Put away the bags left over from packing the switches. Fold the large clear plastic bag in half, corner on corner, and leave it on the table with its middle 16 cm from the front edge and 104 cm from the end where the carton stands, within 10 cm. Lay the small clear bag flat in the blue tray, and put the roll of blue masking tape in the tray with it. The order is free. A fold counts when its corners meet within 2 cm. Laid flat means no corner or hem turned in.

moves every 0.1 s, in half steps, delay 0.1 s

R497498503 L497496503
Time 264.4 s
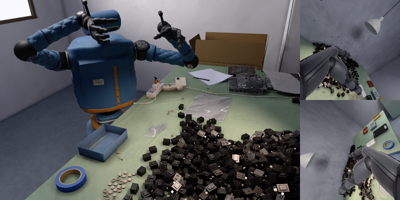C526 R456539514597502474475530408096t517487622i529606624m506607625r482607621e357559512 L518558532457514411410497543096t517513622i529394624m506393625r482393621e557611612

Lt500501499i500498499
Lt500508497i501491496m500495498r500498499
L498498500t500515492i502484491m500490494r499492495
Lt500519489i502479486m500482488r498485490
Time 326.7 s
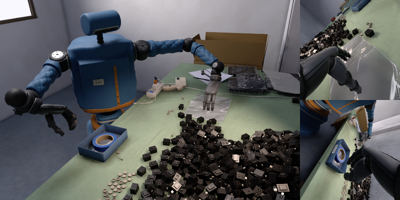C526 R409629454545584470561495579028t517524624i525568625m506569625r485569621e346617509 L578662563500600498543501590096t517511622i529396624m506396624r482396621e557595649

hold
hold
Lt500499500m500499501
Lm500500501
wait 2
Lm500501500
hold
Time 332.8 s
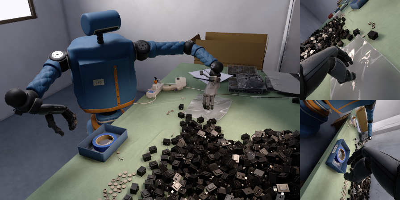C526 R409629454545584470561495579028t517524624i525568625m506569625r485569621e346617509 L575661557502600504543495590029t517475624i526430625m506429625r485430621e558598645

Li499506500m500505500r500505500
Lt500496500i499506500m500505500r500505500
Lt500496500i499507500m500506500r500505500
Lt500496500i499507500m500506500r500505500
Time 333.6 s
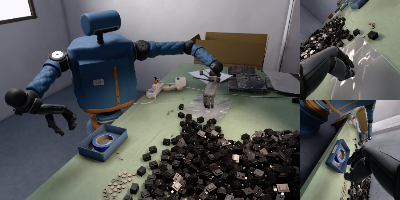C526 R409629454545584470561495579028t517524624i525568625m506569625r485569621e346617509 L575661557502600504543495590003t517465624i524447625m506444625r487443621e558598645

Lt500495500i500501500r500505500
Lt500495500
Lt500497499i500502499m500502499
Lt501493498i500505499m500503499
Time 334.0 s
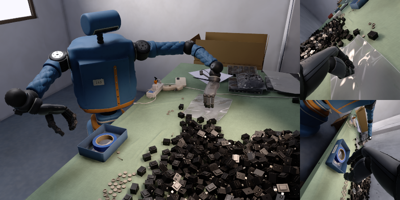C526 R409629454545584470561495579028t517524624i525568625m506569625r485569621e346617509 L575661557502600504543495590000t517460624i524448625m506448625r487449621e558598645

Lt501494498i500504499m500502499
L499496502t500497499i500503499m500500499r500499500
L502488510496502501500t500503500i500496500m500494500r499494501
L506480515493504504500t500514501i501486502m500488501r499489500
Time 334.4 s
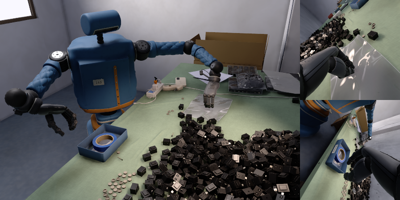C526 R409629454545584470561495579028t517524624i525568625m506569625r485569621e346617509 L575661557502600504544496590000t516460624i524448625m506449624r487448621e558597646

L506480515493504504500t500521500i502479500m500479500r498478500
L503486512495504503500i502482500m500483500r499484500
L500490508496502501500i501489499m500488500r499488500
hold
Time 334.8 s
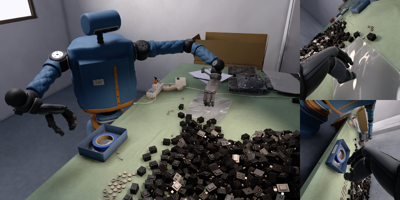C526 R409628454545584470561495579028t517524624i525568625m506569625r485569621e346617509 L576658560500600499546501589031t517478624i526430625m506430624r485429622e558596648

hold
hold
Lt500503500i500497500m500497500r500497500
Lt500509500i501492500m500491500r499492500
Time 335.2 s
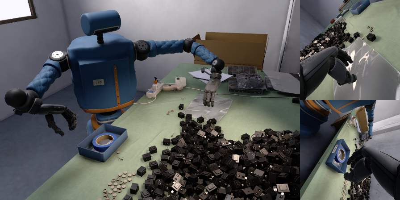C526 R409629454545584470561495579028t517524624i525568625m506569625r485569621e346617509 L576658560500600499546501589040t516481623i526425625m506425625r485424621e558595648

Lt500514500i501487500m500486500r499487500
Lt500517500i502484500m500484500r499484500
Lt500518500i502484500m500483500r499484499
Lt501517499i501487500m500483500r499486499
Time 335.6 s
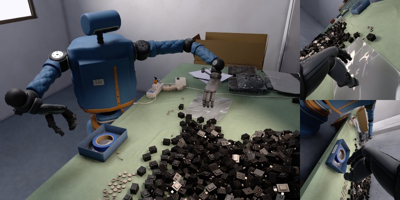C526 R409629454545584470561495579028t517524624i525568625m506569625r485569621e346617509 L576658560500600499546501589073t516498624i528409625m506408625r483408622e558595648

Lt501516495i502484495m500483497r498483497
Lt500517492i502483492m500483493r498483495
Lt500518492i502482490m500484491r499487494
Lt500518488i502482487m500484489r498483488
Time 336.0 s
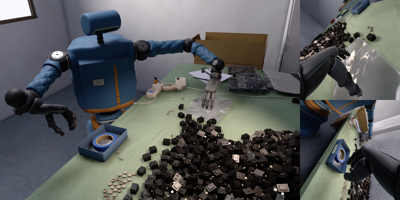C526 R409629454545584470561495579028t517524624i525568625m506569625r485569621e346617509 L576658560500600499546501589096t517522617i530385618m506384619r481385617e558595648

Lt500515489i502485488m500486489r499488491
Lm500490492r499491493
L499498502t499507496i500504504m500503503r500502502
L504508509t500499500i499507506
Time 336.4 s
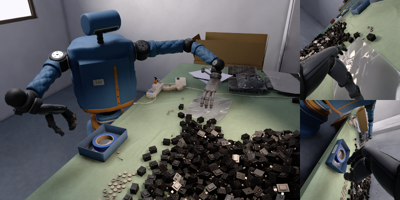C526 R409629454545584470561495579028t517524624i525568625m506569625r485569621e346617509 L576658560500600499546501589096t517534610i532372608m506371610r480374608e558595648

L510516516t500496504
L510520514500498500500
L507520511
L504518507
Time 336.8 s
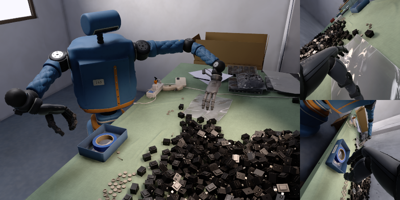C526 R409629454545584470561495579028t517524624i525568625m506569625r485569621e346617509 L578662562500600499545501589096t517530614i531378613m506377614r480377611e558595648

L501512504
L498506500500500500500
hold
hold
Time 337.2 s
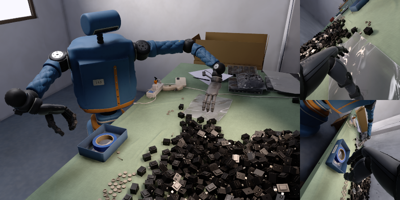C526 R409629454545584470561495579028t517524624i525568625m506569625r485569621e346617509 L579665563500600499545501589096t517530614i531378613m506377615r480377611e558596648

Lt500500499
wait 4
L499498502
hold
hold
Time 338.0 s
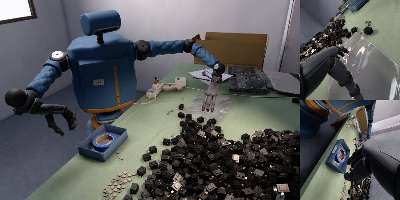C526 R409629454545584470561495579028t517524624i525568625m506569625r485569621e346617509 L579665563500600499545501589096t517530613i531378613m506377615r480377611e558596648

L498496499t500497502m500501500r500503502
L495492497t500495503i500503501m500503501r501506504
L494492493t500490506i500506503m500504502
L494492493t499486507i500508504m500505502
L494494493i500506503
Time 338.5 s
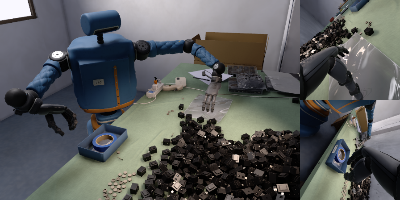C526 R409629454545584470561495579028t517524624i525568625m506569625r485569621e346617509 L578664562500600499545501589096t517525616i530382615m506380616r481383615e558596648

L495494495t500489505i500504502m500503501r500501501
L495496495t500491503i500503501m500502501r500501501
L492496494499500502500t501496502i500501501r500502501
L492496494t501488502i500508505m500508505r500504503
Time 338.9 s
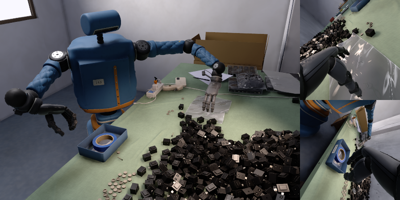C526 R409629454545584470561495579028t517524624i525568625m506569625r485569621e346617509 L578663560499600499545501589096t516515621i530388618m506384617r481384616e558597647

L495496495498500500500t501507496i500496500m500501503r500504503
L495496495t501503499i500500502m500505505r500505503
L495496495t500500501i500502502r501506503
L495496495498500500500t500496503m500505503r501506502
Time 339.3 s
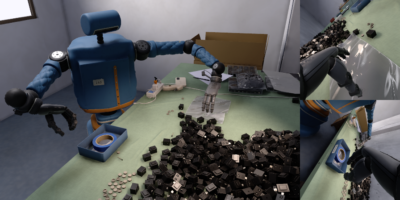C526 R409629454545584470561495579028t517524624i525568625m506569625r485569621e346617509 L577663559499600499545502589096t517517620i530389621m506389623r482390620e558598646

L495496495t500494502i499506503m500506502
Lt500497501i500502501m500501500r500504500
Lt500489504i500506503m500504501r500505500
Lt500483504i499508503m500506501
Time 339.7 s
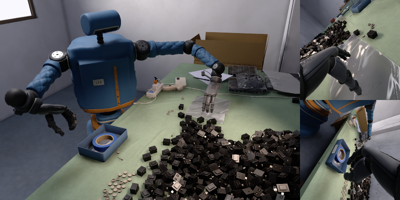C526 R409628454545584470561495579028t517524624i525568625m506569625r485569621e346617509 L576662558499600498545502589096t517512622i529395623m506393624r482397621e558598646

Lt500481504i499509503
Lt500483503i499508502m500507500r500504500
Lt501508498i500495498m500497499r500497500
Lt501512497
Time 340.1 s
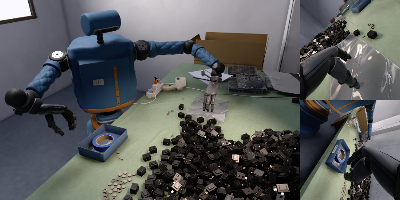C526 R409629454545584470561495579028t517524624i525568625m506569625r485569621e346617509 L577662558499600499545501589082t516501625i528404626m506400625r483400621e558598646

Lt501514496r500495500
L499500502t501510497
hold
Lt501500500
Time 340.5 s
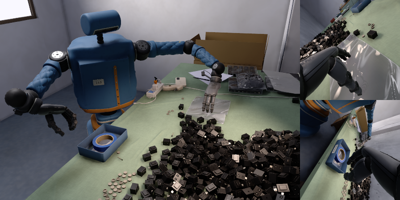C526 R409629454545584470561495579028t517524624i525568625m506569625r485569621e346617509 L576662558499600498545502589096t517515621i529396624m506395624r482395621e558598646

Lt500496502m500500501
Lt499495502
hold
hold
Lt500498501
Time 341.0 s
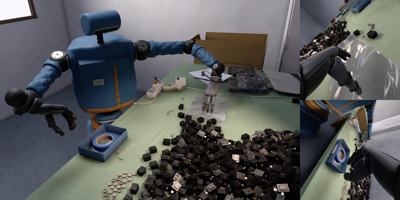C526 R409629454545584470561495579028t517524624i525568625m506569625r485569621e346617509 L576662558499600498545502589096t517512622i529396624m506395625r482395621e558598646

hold
Lt500497501
hold
hold
hold
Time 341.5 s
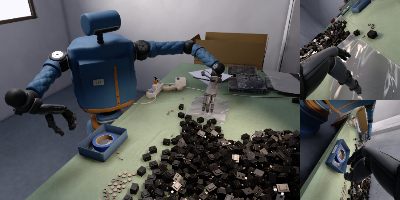C526 R409629454545584470561495579028t517524624i525568625m506569625r485569621e346617509 L576662558499600498545502589096t517511622i529396624m506395625r482395621e558598646

hold
L498498500496500501500t500499500i500499500m500500499
L498494500491500504500m500499499
L499492502485500508500t501500500i500498500m500498500r500498500
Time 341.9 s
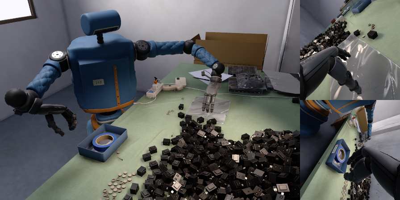C526 R409629454545584470561495579028t517524624i525568625m506569625r485569621e346617509 L576662558498600496545504589096t517512622i529395624m506395624r482395621e558598646

L499492502480500511500t501500500m500498500
L499492504478500511500
L499494504476500512500t501500500i500498499m500498499r500498499
L499496502476500512500t501500500i500497498m500498499r500498499
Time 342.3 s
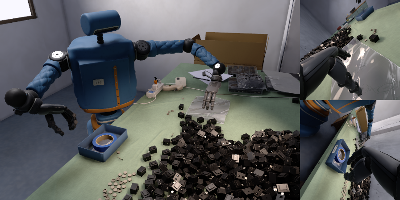C526 R409628454545584470561495579028t517524624i525568625m506569625r485569621e346617509 L576660558491598482544520587096t517515621i529395624m506393624r482393621e558596648

L499498502480500511500m500498499
L499502502483500508500
hold
hold
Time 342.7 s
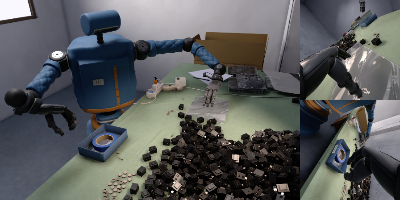C526 R409629454546584470561495579028t517524624i525568625m506569625r485569621e346617509 L576658558485594471543533584096t517518620i529396624m506390623r482391620e557595650

L497512497506500499500t501495501
L495518497513502495500
L495520497517502492500
L495522497520500491500i501495497m500499499r500499499
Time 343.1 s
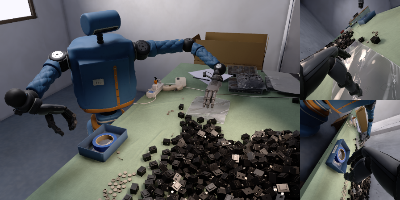C526 R409629454545584470561495579028t517524624i525568625m506569625r485569621e346617509 L576659558489597479544524586096t517516620i529396624m506390623r482391620e557595649

L496520501519500491500t500498500
L499518506513502493500t500500499i501492496m500498499r500497499
L502516510505500497500t500503498i501491496m500497499r500497499
L505514513502500500500t500504498i501492496
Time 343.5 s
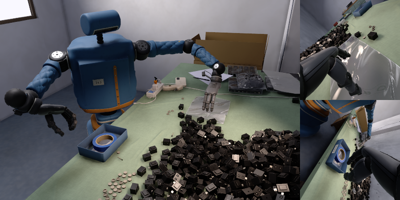C526 R409629454546584470561495579028t517524624i525568625m506569625r485569621e346617509 L576662558496600492545508589096t517513620i529393623m506389622r482389619e558597647

L507512519t500508496i501493496m500496498r500496498
L507512519t501508496i501495496r500497498
L507510519t501510496i501491494m500496497r500495497
L507510519t501507497i500497497m500499499r500499499
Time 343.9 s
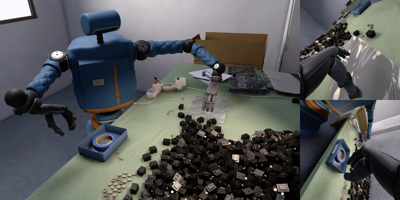C526 R409629454546584470561495579028t517524624i525568625m506569625r485569621e346617509 L578663561497600494545507589096t517519617i530386619m506384620r481384616e558596648

L506512517t501513494i501495496m500495496r500496497
L506512517t501512495i500499499m500497498r500498498
L506512515t501512491i501495496m500494496r499494496
L504504509t501506494i501495497m500496497r499495496
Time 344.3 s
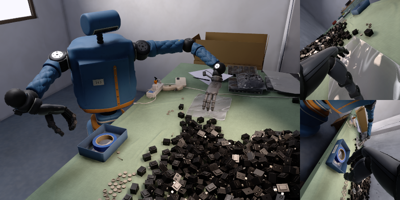C526 R409629454545584470561495579028t517524624i525568625m506569625r485569621e346618509 L579664564497600494545507589096t517533611i530381615m506380616r481380613e558595649

L502500508498500500500t501502492i501495496m500495496r499495496
L502494508500500500500t500500495
L499494506502500500500t500499497
hold
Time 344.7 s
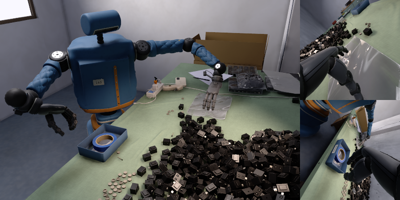C526 R409628454545584470561495579028t517524624i525568625m506569625r485569621e346617509 L580664565497600494546507589096t518529611i531377612m506375613r480375609e557595649

Lt499505493
hold
Lt498507492
hold
Lt498506497i500501501m500502501r500502501
L498500499501496498500t499501500m500501501r501505504
L500500498503492495500t499501501i500501501m500502502r500502501
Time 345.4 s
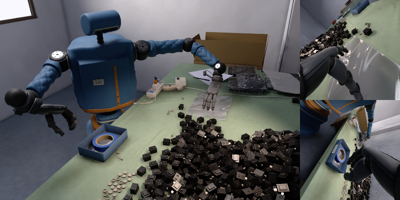C526 R409629454545584470561495579028t517524624i525568625m506569625r485569621e346617509 L580664565497600495545506589096t517531610i531377612m506375613r480376610e557595649

L500498498505492497500t500498502m500501500r500503503
L500500498505494497500t500493505i500504502m500502501r500503503
Lt500499501i500501500m500501500r500500501
Lt500496503i500502501m500502501r500503501
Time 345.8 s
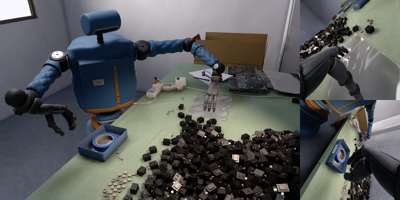C526 R409628454545584470561495579028t517524624i525568625m506569625r485569621e346617509 L580665564500600499540501591096t517529613i531379613m506377614r481380614e557595649

L496498501t500491505i500504502m500503501r500502501
Lt500489506i500505503
Li500504502m500502501r500501501
Lt500493504
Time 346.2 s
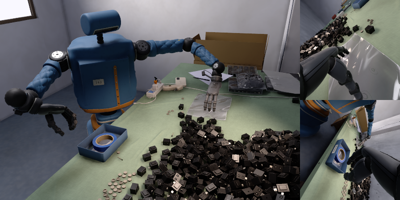C526 R409628454545584470561495579028t517524624i525568625m506569625r485569621e346617509 L580664564501600499540500591096t516525615i530383616m506380615r481382615e557594649

Lt501507497i501494497m500497499r499495496
L496504499499500502500t501508496
Lt501507496m500497499
L499494504500500498500
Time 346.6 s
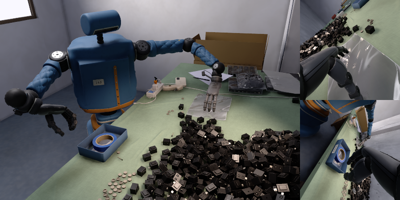C526 R409629454545584470561495579028t517524624i525568625m506569625r485569621e346617509 L580665564500600500540500591096t516530613i531379613m506378614r480378611e557595649

Lt501503498
Lt500501499
Lt500499500
hold
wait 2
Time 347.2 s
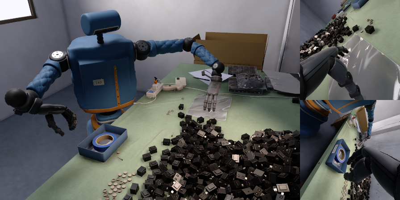C526 R409628454545584470561495579028t517524624i525568625m506569625r485569621e346617509 L580664564501600499540500591096t517531613i531378613m506377614r480377611e557594650

L498500500
L498502500
L499502502
L499500502
L499500502500500500500
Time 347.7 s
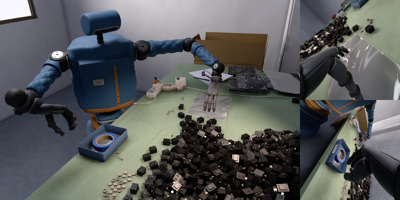C526 R409628454545584470561495579028t517524624i525568625m506569625r485569621e346617509 L580665564501600499540500591096t517530613i531378613m506377614r480377611e557594649

Lt499500501
L498498500t499498502i500502502m500503502r500503502
L498496499t500496502i500501501m500501501r501505504
L495494495t500491504i500505502m500503501r501505504
L495494495t500485508i500508504m500505502r500504503
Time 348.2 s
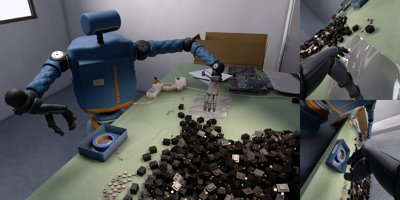C526 R409629454545584470561495579028t517524624i525568625m506569625r485569621e346617509 L580665564501600499540500591096t517529614i531379614m506377615r481380613e557595649

L495494495t499485507i500507503
L495494495i500505502m500503501
L494496493t501506497i500496499m500499501r500502501
L494496493t501502498i500497500m500502503r500504503
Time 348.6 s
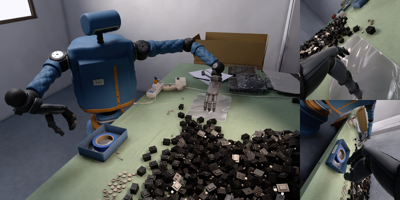C526 R409628454545584470561495579028t517524624i525568625m506569625r485569621e346617509 L580664563501600500540500591096t516519619i530387617m506382616r481384616e558595649

L497496495t501500499i500501502m500505504r501505503
L497492497498500500500t500493503m500505503r501505503
L495494497t500495503i499506504m500507504r501506503
L495494495t500496502m500504503
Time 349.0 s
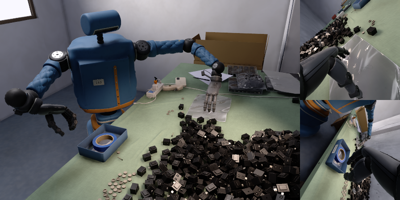C526 R409628454545584470561495579028t517524624i525568625m506569625r485569621e346617509 L579663561501600499541501591096t517518619i530387619m506386620r482389619e558596648

Lt500496502i499505503m500504503
L498498499t500496502i499505503m500505502
Lt500495501m500502500r500503500
Lt500487503i499509503m500505501r500505500
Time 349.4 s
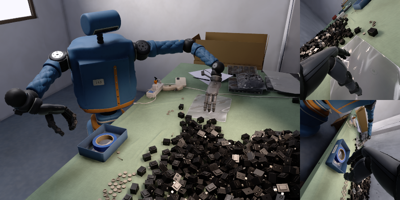C526 R409628454545584470561495579028t517524624i525568625m506569625r485569621e346617509 L579663560501600499541501591096t517514622i529392623m506391623r482393621e558596648

Lt500481504i499510503m500507502
hold
Lt500484503i500506501m500508501r500503500
Lt501492502i500505500r501507500
